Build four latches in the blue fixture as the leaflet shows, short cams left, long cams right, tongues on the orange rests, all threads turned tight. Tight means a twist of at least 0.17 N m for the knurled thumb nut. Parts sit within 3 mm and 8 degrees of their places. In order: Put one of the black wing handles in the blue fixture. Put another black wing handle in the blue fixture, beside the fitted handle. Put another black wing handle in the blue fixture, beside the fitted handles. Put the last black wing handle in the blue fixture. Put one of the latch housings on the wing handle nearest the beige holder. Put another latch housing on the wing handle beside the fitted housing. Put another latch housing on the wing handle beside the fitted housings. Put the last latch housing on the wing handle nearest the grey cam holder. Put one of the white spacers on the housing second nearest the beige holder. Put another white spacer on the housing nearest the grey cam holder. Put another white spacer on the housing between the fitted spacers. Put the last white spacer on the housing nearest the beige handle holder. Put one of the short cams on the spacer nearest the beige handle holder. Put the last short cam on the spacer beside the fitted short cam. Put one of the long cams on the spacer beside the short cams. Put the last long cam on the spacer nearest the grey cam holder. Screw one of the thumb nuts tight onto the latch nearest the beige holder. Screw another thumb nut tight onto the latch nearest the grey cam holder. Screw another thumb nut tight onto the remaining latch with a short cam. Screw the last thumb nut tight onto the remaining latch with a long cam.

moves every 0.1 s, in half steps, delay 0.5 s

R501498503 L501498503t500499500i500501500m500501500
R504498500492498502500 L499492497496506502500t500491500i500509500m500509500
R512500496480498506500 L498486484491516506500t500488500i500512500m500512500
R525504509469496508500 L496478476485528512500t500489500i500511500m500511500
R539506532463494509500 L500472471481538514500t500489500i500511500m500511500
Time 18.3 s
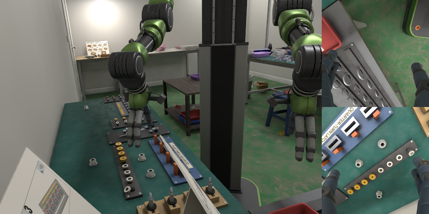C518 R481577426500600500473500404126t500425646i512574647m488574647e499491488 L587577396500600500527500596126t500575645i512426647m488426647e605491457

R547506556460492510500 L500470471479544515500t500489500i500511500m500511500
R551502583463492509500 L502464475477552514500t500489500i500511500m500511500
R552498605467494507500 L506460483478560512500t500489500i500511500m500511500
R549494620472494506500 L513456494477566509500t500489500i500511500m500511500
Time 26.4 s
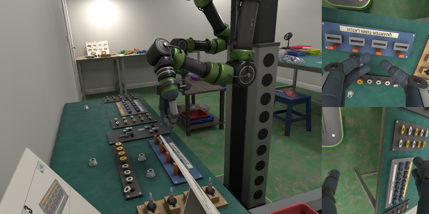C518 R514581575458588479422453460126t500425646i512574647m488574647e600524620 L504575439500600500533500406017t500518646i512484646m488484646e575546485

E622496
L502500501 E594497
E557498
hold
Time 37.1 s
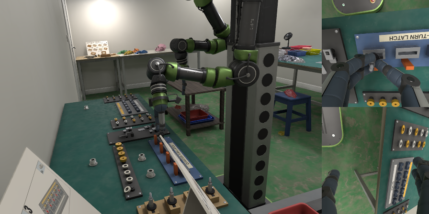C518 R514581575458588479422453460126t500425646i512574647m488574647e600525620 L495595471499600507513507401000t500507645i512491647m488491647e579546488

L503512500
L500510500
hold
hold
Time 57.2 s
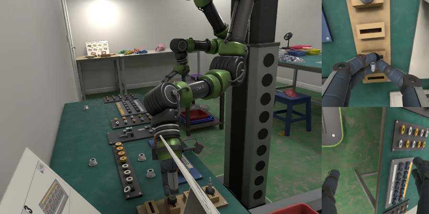C518 R514581575458588479422453459126t500425646i512574647m488574647e600525620 L501596378500600500512500401000t500510645i512493647m488492647e557538460

L512488626503498500500
L513496628
L513500628
L513502628503500500500
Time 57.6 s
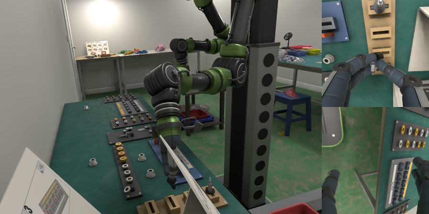C518 R514581575458588479422453459126t500425646i512574647m488574647e600525620 L502585388500600500512500401000t500510645i512493647m488492647e562542468

L512508623504500501500
L511518613
L510528587
L507534556
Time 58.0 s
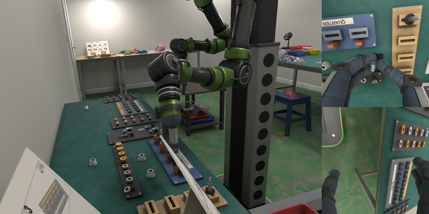C518 R514581575458588479422453459126t500425646i512574647m488574647e600525620 L504583407500600500512500401000t500510645i512493647m488492647e568545476

L503528527
L500518510
hold
hold
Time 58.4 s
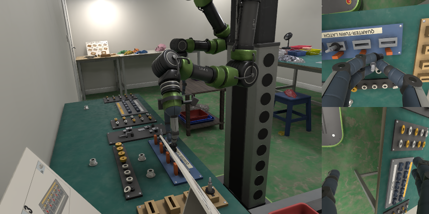C518 R514581575458588479422453460126t500425646i512574647m488574647e600525620 L506584428500600501513501401000t500510645i512493647m488492647e577546485

hold
L502498501
hold
L502502501
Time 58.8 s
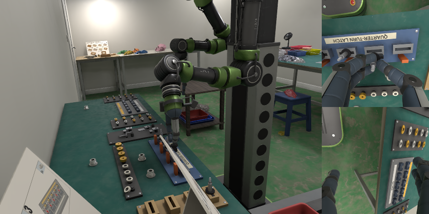C518 R514581575458588479422453460126t500425646i512574647m488574647e600525620 L506589435500600502513502401000t500510645i512493647m488492647e581546487

L502508501502498501500
L503512500
L503512500
L502512501
L502512501
L502514501
